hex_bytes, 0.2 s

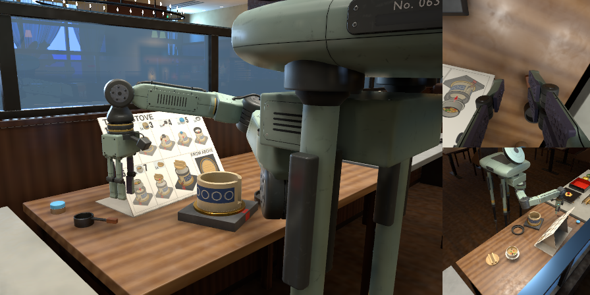R -248 296 884, 1 100 -1, -45 0 -89, 34. Base. Camera 396, 0 21 98, 100 0 0

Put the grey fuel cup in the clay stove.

75A8E48FC8037F363AB77800800800
